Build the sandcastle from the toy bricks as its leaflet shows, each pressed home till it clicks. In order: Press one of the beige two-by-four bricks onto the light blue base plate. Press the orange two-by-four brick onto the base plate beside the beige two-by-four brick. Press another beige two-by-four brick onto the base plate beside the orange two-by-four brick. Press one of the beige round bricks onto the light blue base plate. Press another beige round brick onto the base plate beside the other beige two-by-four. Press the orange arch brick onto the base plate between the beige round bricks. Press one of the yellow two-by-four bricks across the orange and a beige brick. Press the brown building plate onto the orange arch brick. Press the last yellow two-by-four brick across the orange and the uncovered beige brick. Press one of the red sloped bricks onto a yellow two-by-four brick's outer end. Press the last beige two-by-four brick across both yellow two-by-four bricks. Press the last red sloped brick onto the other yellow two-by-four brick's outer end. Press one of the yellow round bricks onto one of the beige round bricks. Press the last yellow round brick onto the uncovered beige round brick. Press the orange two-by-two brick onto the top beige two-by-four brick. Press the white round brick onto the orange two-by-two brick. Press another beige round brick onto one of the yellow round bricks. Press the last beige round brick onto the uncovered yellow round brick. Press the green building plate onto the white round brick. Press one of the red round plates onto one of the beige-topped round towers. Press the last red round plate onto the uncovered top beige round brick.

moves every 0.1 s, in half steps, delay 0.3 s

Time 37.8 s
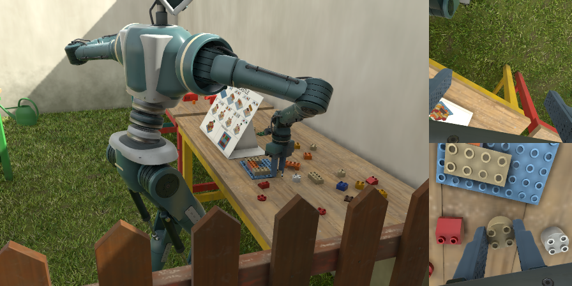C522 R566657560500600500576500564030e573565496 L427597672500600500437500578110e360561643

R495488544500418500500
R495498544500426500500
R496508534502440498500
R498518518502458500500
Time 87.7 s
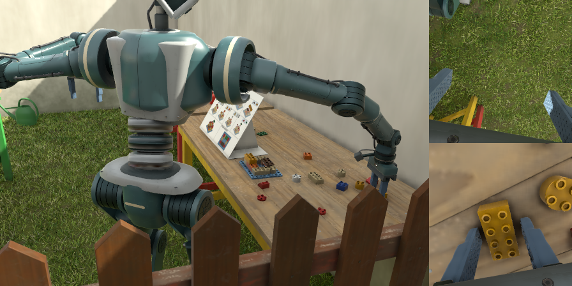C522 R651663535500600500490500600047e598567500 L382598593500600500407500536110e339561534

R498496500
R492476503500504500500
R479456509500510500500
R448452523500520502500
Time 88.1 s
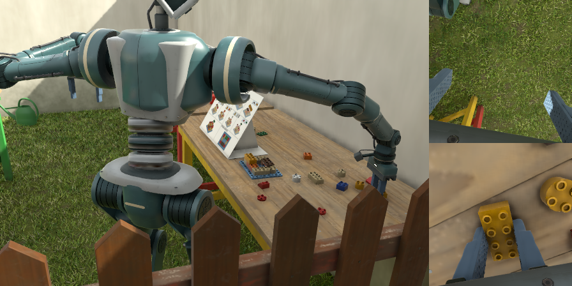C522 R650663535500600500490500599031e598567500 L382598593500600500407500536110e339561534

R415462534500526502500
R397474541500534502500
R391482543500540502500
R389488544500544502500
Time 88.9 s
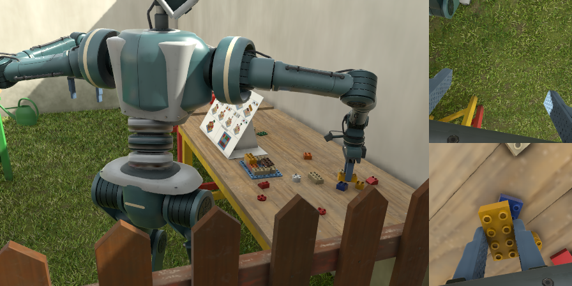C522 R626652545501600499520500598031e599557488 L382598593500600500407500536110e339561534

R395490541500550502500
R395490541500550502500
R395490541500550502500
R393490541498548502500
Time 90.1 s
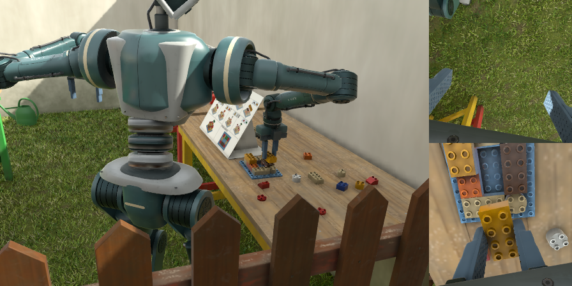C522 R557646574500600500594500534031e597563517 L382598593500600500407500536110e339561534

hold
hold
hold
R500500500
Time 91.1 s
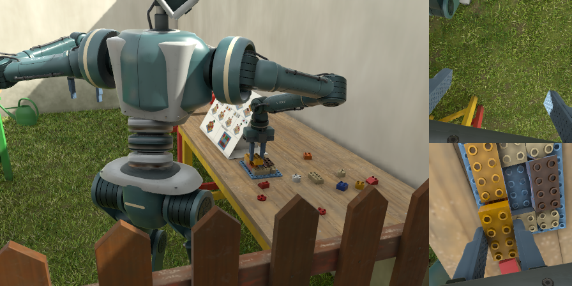C522 R548651578500600500597500524031e593567525 L382598593500600500407500536110e339561534

R500514502
R500512502
R500510500
R500508500
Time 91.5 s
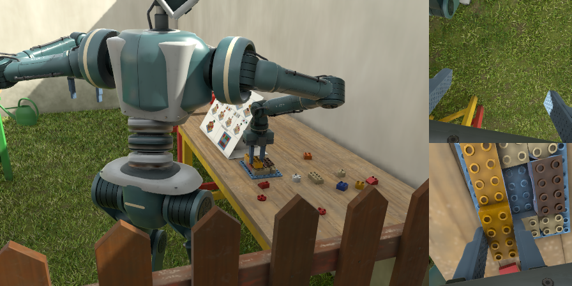C522 R548654578500600500597500524031e593569525 L382598593500600500407500536110e339561534

R500510500
R500512500
R500516498
R500524498
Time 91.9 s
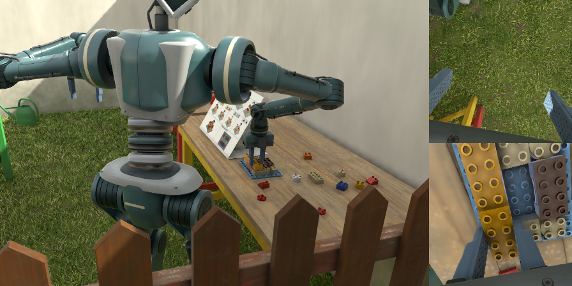C522 R548656578500600500597500524031e592570526 L382598593500600500407500536110e339561534

R498526496
hold
R500514496
R500504498
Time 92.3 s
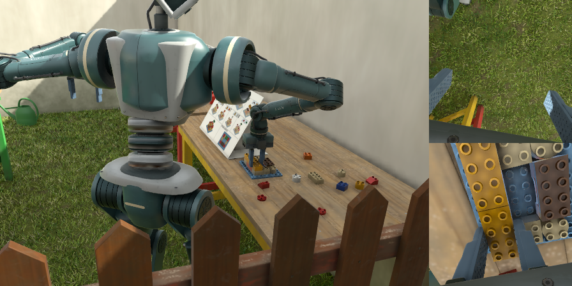C522 R548657578500600500597500524031e592571526 L382598592500600500407500536110e339561534

R500500498
R500498498
hold
hold
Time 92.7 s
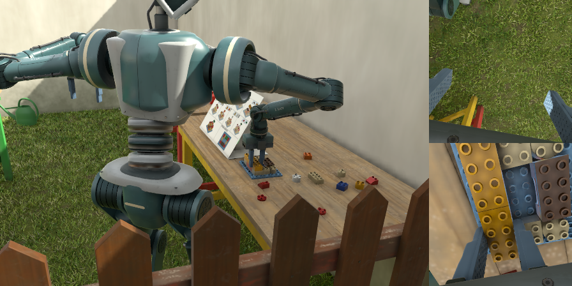C522 R548657578500600500597500524031e592571526 L382598593500600500407500536110e339561534

hold
R500500500500500500512
hold
hold
hold
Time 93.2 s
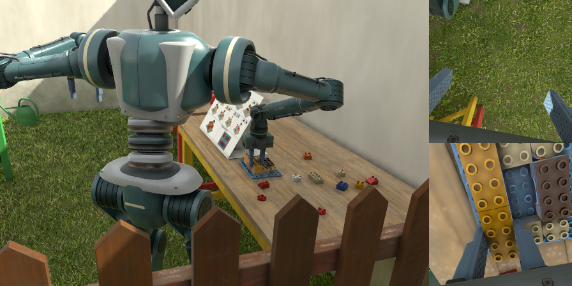C522 R548657578500600500597500524031e592571525 L382597593500600500407500536110e339561534

R502488500
R502466502500496500500e506478500
R504452502500482500513
R512452505500460500500
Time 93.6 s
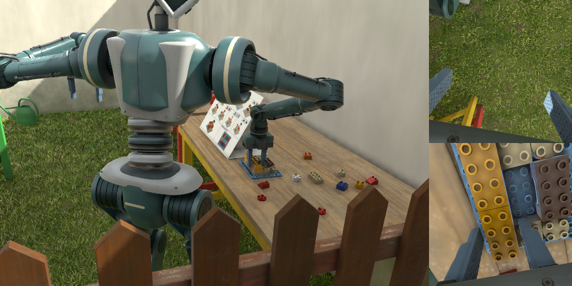C522 R548657578500600500597500524043e592571525 L382597593500600500407500536110e339561534

R523462510500438500500
R537478517500424500500
R543494517500416500500
R543504513502412500500
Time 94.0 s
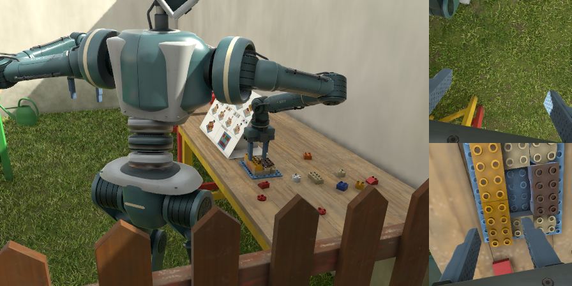C522 R549649578500600500593500538054e594566525 L382598593500600500407500536110e339561534

R536508500502412500500
R527510482502410498500e507490482
R512510469502410498500e507486482
R502510464502410500500
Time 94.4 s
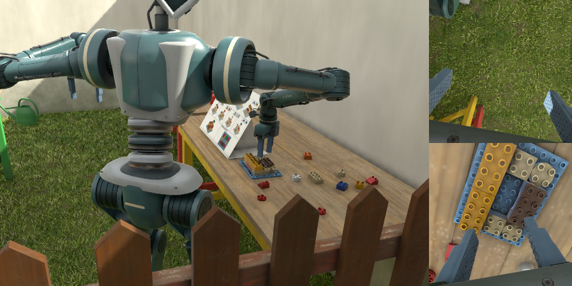C522 R557646581499600500556501583056e595563523 L382598593500600500407500536110e339561534

R497508462500410500500
R491506461500410500500
R489504461502410500500
R489506461502410500500
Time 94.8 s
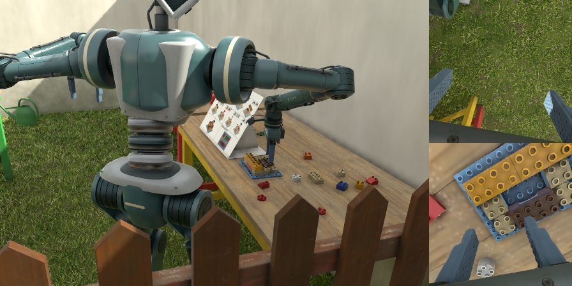C522 R561648576500600500494500600056e597560519 L382597593500600500407500536110e339561534

R489506461500410498500
R487506461500410498500e505490486
R487508461500412500500e503490490
R487510459500412500500e505492484
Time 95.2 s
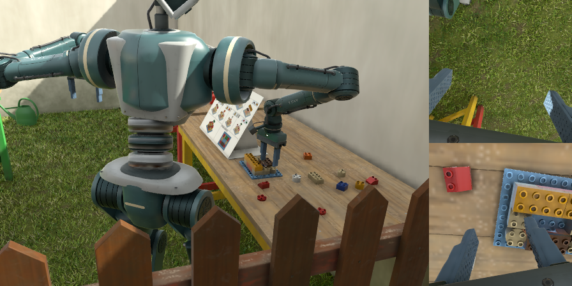C522 R559650568500600500435500576056e598560514 L382598593500600500407500536110e339561534

R485514457500412500500e503498486
R485518455502414500500e503498484
R487524461502424500500
R490530471500440500500
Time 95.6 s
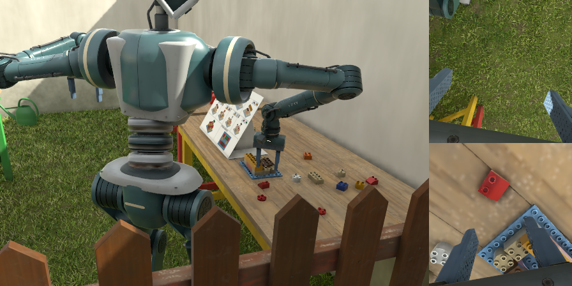C522 R556651561500600500404500529056e599558511 L382597593500600500407500536110e339561534

R493538481498458500500
R497544492500480500500
R500536498
R500518500
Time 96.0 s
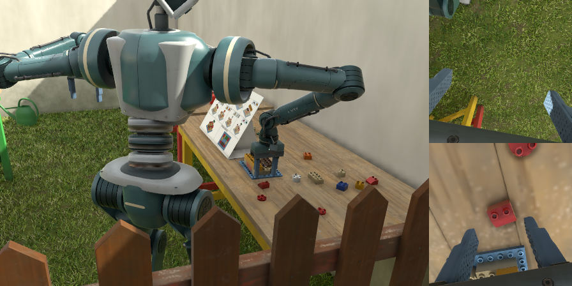C522 R553656552500600500406500467056e599559510 L382597593500600500407500536110e339561534

hold
hold
hold
hold
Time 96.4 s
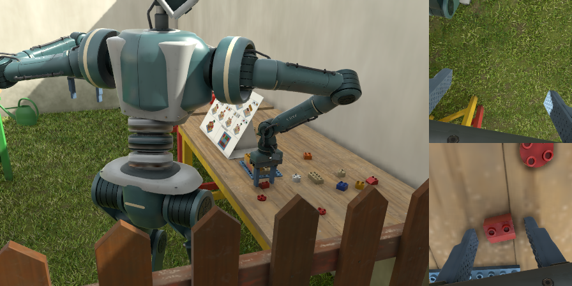C522 R553663551500600500409500459056e598562512 L382597593500600500407500536110e339561534

hold
R502498502
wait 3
R500500500500500500460
R500500500500500500460
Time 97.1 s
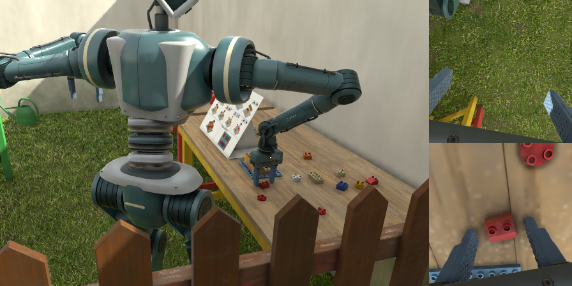C522 R553663551500600500409500459056e598562512 L382598593500600500407500536110e339561534

R500500500500500500460
R500500500500500500460
R500500500500500500466
hold
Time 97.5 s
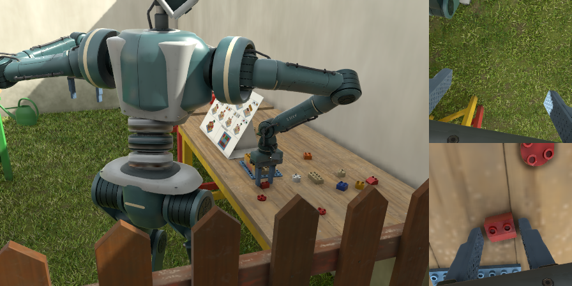C522 R553663551500600500409500459038e598562512 L382598593500600500407500536110e339561534

R498486502
R498462506
R494442528500504500500
R488432559500508500500
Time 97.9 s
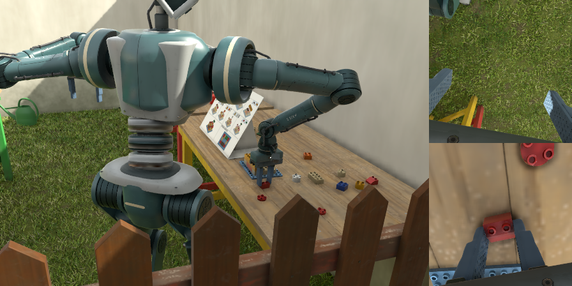C522 R553663551500600500409500459031e598562512 L382598593500600500407500536110e339561534

R482438587498510500500
R479452607498512500500
R476466617500512500500e469488594
R474476620500512500500e463490594
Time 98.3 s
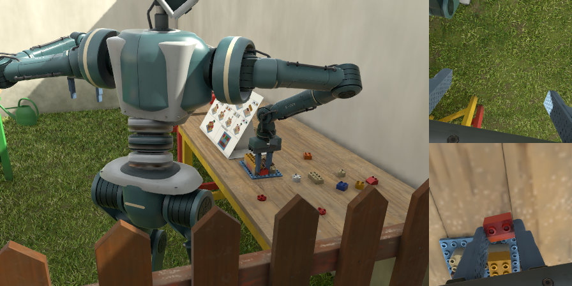C522 R551650559500600501407500463031e598557513 L382597592500600500407500536110e339561534

R476488615502512500500e456500589
R479506599502510500500
R485522571502506500500
R491534541500504500500
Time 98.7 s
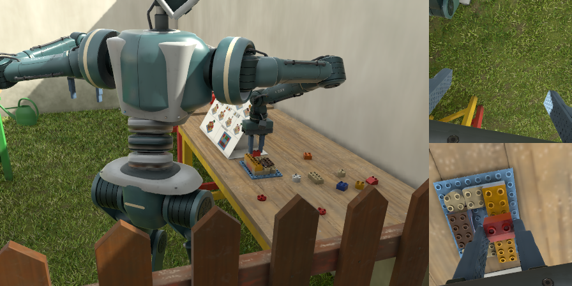C522 R547644581500600500405500470031e592555532 L382598592500600500407500536110e339561534

R497530518
R500516504
hold
hold
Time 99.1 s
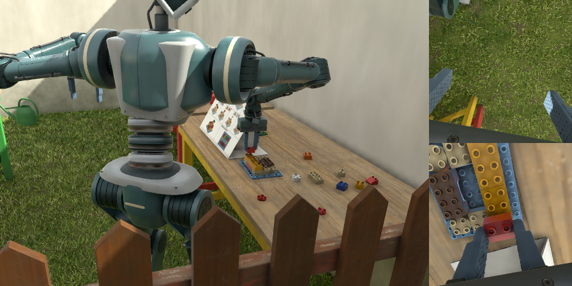C522 R543648597500600499403499475031e585558544 L382598593500600500407500536110e339561534

hold
R500502500
R498504500
R498506500
R500506500
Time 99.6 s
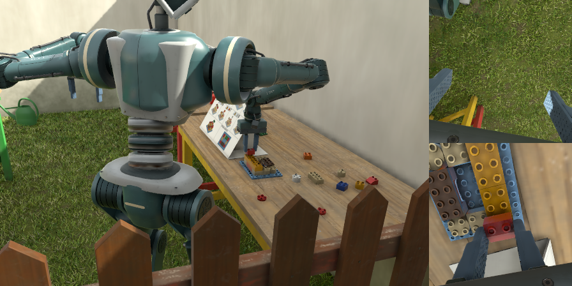C522 R543649597500600500403500475031e584559545 L382598593500600500407500536110e339561534

R500506500
R500506500
R500510500
R498516500
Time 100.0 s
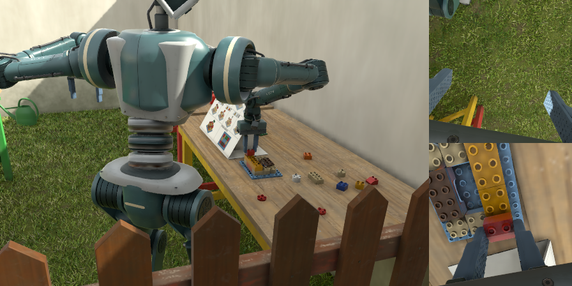C522 R543650597500600500403500475031e584560545 L382598593500600500407500536110e339561534

R498522498
R498526498
R498528496500500500500
R498522496
R500506498
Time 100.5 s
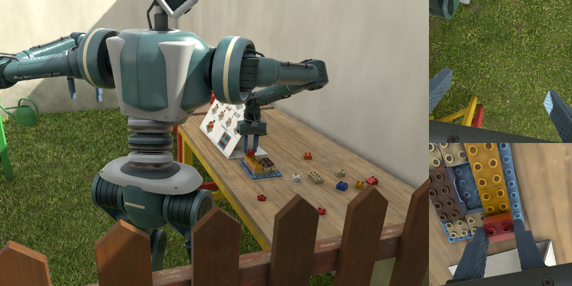C522 R543650597500600500403500475031e584560545 L382597592500600500407500536110e339561534

R500496500
hold
hold
R502496500
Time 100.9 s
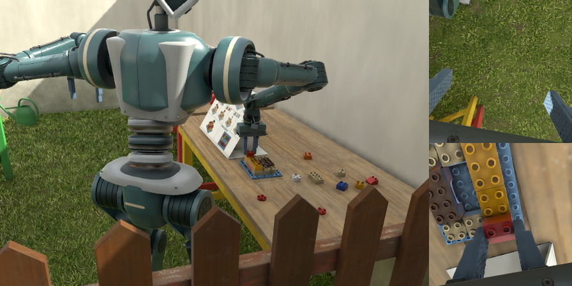C522 R543652597500600501403500476031e583561545 L382598592500600500407500536110e339561534

hold
R500498500500500500512
hold
hold
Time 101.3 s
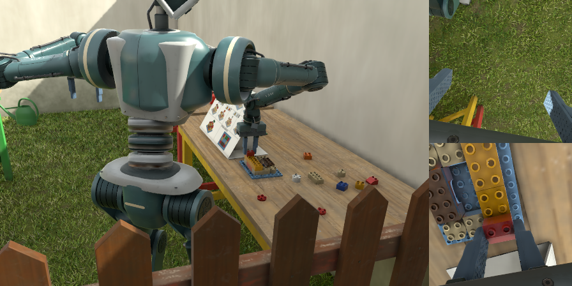C522 R543652597500600500403500475031e583561545 L382597593500600500407500536110e339561534

hold
hold
R500484500500502500500
R502460500500504500513
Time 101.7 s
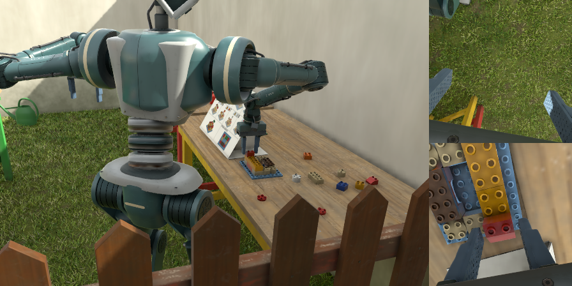C522 R543652597500600500403500475043e584561545 L382597593500600500407500536110e339561534

R517454493500520500500
R535464480498540500500
R552480472498558500500
R560492470500570500500
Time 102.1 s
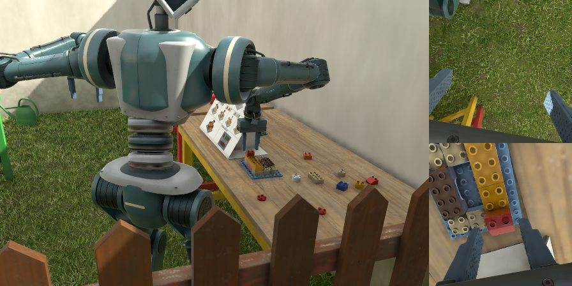C522 R543646597500600501402500478048e584559544 L382598593500600500407500536110e339561534

R562502468500580500500
R560506470498584500500e526496450
R556508472498584500500e519496459
R554508474500584500500e517498459
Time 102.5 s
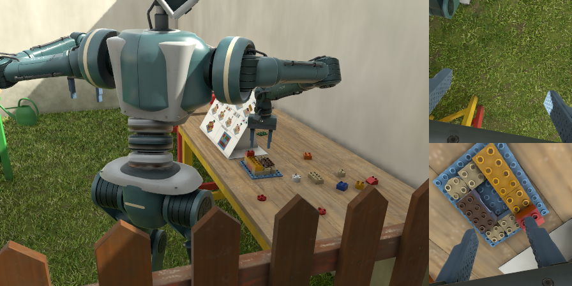C522 R555643591500600500403500522056e590556535 L382598593500600500407500536110e339561534

R552510474500586500500
R550510473500586500500
R550512473498586500500
R550510475500586502500
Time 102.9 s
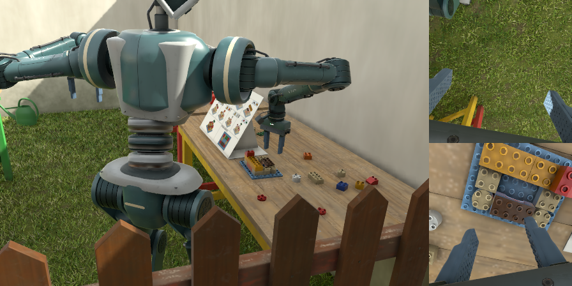C522 R566644585500600500433500575056e595556526 L382597593500600500407500536110e339561534

R550512475500586502500
R550512473498586500500
R550514473498586500500e506498472
R552514474500586500500
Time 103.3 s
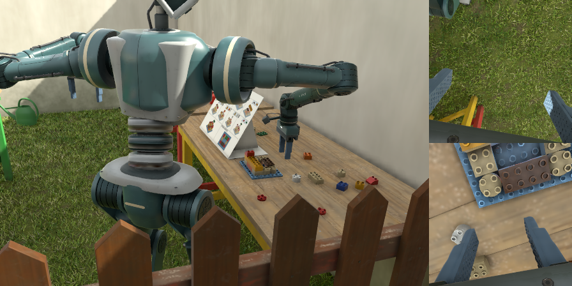C522 R577646580500600500490500599056e597557517 L382598593500600500407500536110e339561534

R554514474500584500500
R554516472500582500500
R558520472500580500500
R560524472500578500500
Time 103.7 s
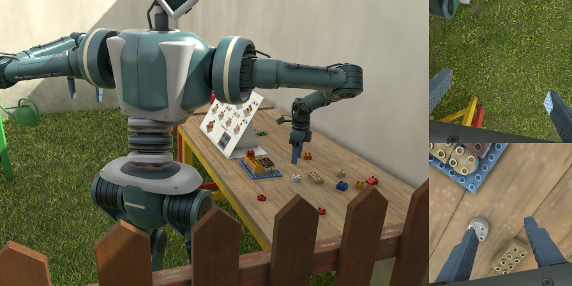C522 R588649574500600500550500586056e599557510 L382598593500600500407500536110e339561534

R554528474500568500500
R542532479500552500500
R527540486500532500500
R513546493
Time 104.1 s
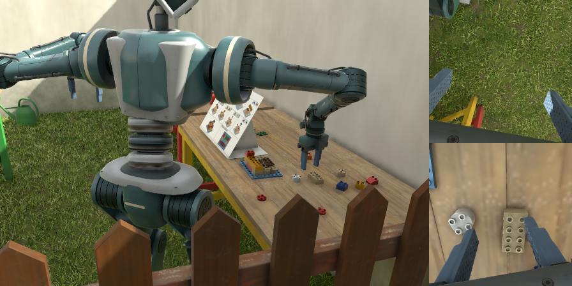C522 R600654568500600500589500545056e599558505 L382597593500600500407500536110e339561534

R502534498
R498514500
hold
hold
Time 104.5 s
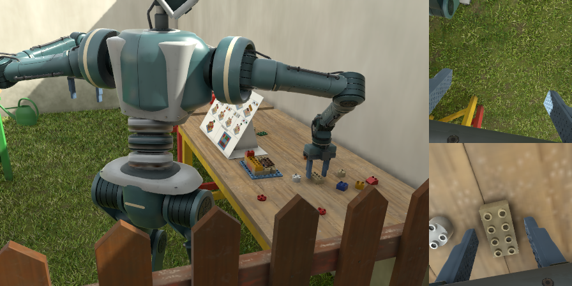C522 R605662565499600500596500526056e599562505 L382597593500600500407500536110e339561534

R500500500498500500460
R500500500500500500460
R500500502500500500460
R500500500500500500460
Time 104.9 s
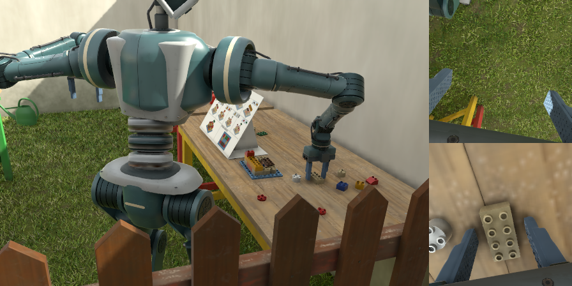C522 R604663565500600500596500527056e599562505 L382598593500600500407500536110e339561534

R500500500500500500465
hold
R500498500
R494482504e502486498
